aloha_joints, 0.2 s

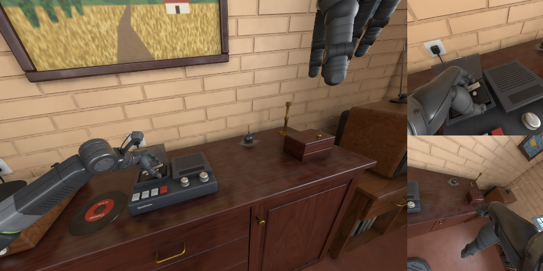R joints 151 7 -72 67 -86 112 -117, 437 15 388, 0 0 -100, 100 0 0, 96, tips 15 -12 123, 21 106 124, 4 106 125, -13 107 122, -28 104 102. L joints -44 79 78 123 68 -71 77, 459 459 82, 38 -31 -87, -71 -70 -6, 41, tips 16 -9 124, 15 -85 125, 6 -45 63, -10 -43 56, -22 -42 51. Torso joints 150. Camera 187 51 400, 76 50 -41, 50 -86 -11
[-0.768, 1.371, 1.362, 2.147, 1.185, -1.238, 1.342, 0.43, 0.016, -0.009, 0.124, 0.015, -0.085, 0.125, 0.006, -0.045, 0.063, -0.010, -0.043, 0.056, -0.022, -0.042, 0.051, 2.631, 0.119, -1.261, 1.175, -1.509, 1.951, -2.043, 1.00, 0.015, -0.012, 0.123, 0.021, 0.106, 0.124, 0.004, 0.106, 0.125, -0.013, 0.107, 0.122, -0.028, 0.104, 0.102, 0.150]

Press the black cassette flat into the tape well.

[-0.770, 1.371, 1.360, 2.150, 1.179, -1.236, 1.345, 0.46, 0.016, -0.006, 0.124, 0.015, -0.088, 0.125, 0.006, -0.045, 0.063, -0.010, -0.043, 0.055, -0.022, -0.042, 0.051, 2.631, 0.119, -1.261, 1.174, -1.509, 1.951, -2.043, 1.00, 0.015, -0.012, 0.123, 0.021, 0.106, 0.124, 0.004, 0.106, 0.125, -0.013, 0.107, 0.122, -0.028, 0.104, 0.102, 0.150]
